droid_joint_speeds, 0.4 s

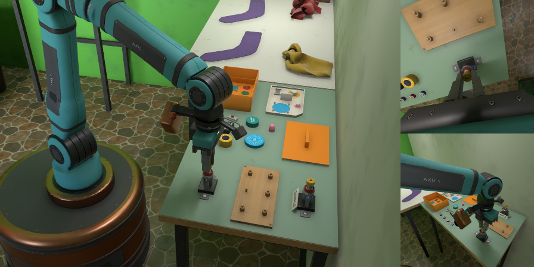R joints 28 4 104 0 72 161, 607 -297 83, 0 -1 -100, -16 -99 1, 19. Camera 734 -1123 804, -14 79 -60, 98 18 0

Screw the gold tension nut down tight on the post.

[0.00, 0.00, 0.00, 0.00, 0.00, 0.02, 0.85]
